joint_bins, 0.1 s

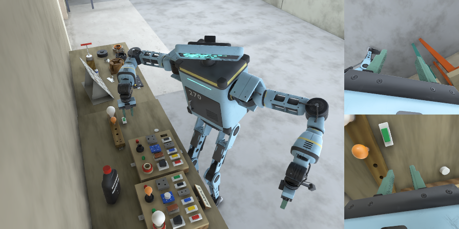R joints 92 81 -91 120 -100 78 -21, 361 -402 124, 0 0 -100, -88 47 0, 38. L joints 66 106 -80 100 96 -60 96, 249 646 107, 0 1 -100, 97 24 0, 68. Torso joints 479. Base. Camera 1151 802 1258, -55 -55 -63, -70 72 -2

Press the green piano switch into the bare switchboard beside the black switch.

123 134 127 120 128 121 116 89 128 128 128 128 128 128 128 158 128 128 128 128
